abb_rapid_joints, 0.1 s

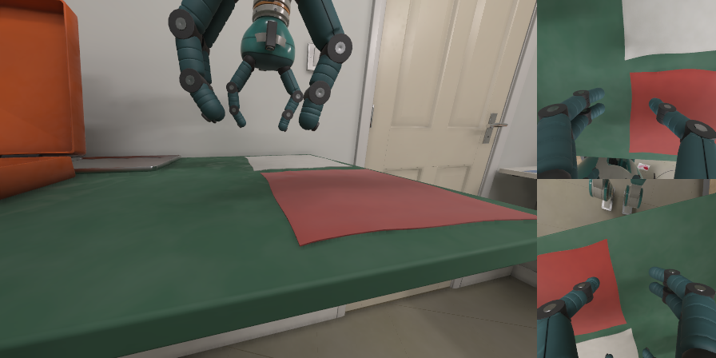R joints 133 39 -76 110 113 -82 -5, 350 60 1004, -2 9 -100, -25 96 9, 66, tips 0 -45 146, 12 37 147, -12 38 147. L joints 130 51 -86 87 -70 95 -10, 522 98 1004, -2 9 -100, 30 -95 -10, 59, tips 0 39 145, 12 -37 146, -12 -37 146. Torso joints 403. Base. Head 12 14. Camera 190 19 981, 95 19 -25, 20 -98 0
T_ROB_R: MoveAbsJ [133.4,39.3,-76.4,109.9,112.9,-81.8,-4.7], vmax, fine, tool0;
T_ROB_R: g_MoveTo 65.8;
T_ROB_R: Set_thumb [0.0,-45.1,145.7];
T_ROB_R: Set_index [11.5,37.3,146.5];
T_ROB_R: Set_middle [-11.5,38.4,146.6];
T_ROB_L: MoveAbsJ [130.0,51.4,-86.4,87.3,-70.4,94.9,-9.5], vmax, fine, tool0;
T_ROB_L: g_MoveTo 58.7;
T_ROB_L: Set_thumb [0.0,39.0,145.1];
T_ROB_L: Set_index [11.5,-36.8,146.4];
T_ROB_L: Set_middle [-11.5,-36.8,146.5];
Set_torso [403.4];
Set_base [0.0,0.0,0.0];
Set_head [11.6,14.2];

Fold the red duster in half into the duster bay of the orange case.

T_ROB_R: MoveAbsJ [131.7,44.0,-76.1,112.8,112.7,-84.0,-8.6], vmax, fine, tool0;
T_ROB_R: g_MoveTo 63.8;
T_ROB_R: Set_thumb [0.0,-42.0,145.7];
T_ROB_R: Set_index [11.5,39.3,146.5];
T_ROB_R: Set_middle [-11.5,38.0,146.7];
T_ROB_L: MoveAbsJ [129.9,47.4,-86.0,83.2,-70.4,94.4,-8.4], vmax, fine, tool0;
T_ROB_L: g_MoveTo 62.0;
T_ROB_L: Set_thumb [0.0,40.3,145.4];
T_ROB_L: Set_index [11.5,-39.1,146.2];
T_ROB_L: Set_middle [-11.5,-39.1,146.3];
